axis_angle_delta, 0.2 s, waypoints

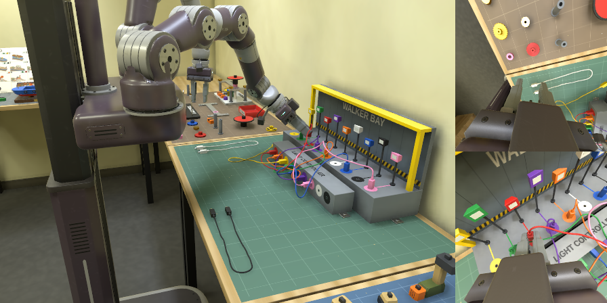R 584 68 125, 68 -31 -67, -43 -90 -1, 12. L 292 418 175, -8 -3 -100, 89 -45 -5, 36. Base. Camera -3 -980 531, 26 89 -38, 96 -28 -1

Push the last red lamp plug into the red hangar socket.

right position: -0.2 -0.4 -0.6; rotation: -0.97 0.17 -0.18 0.9; gripper: 0.0
left position: 0.0 0.0 0.0
base: 0.0 0.0 0.0
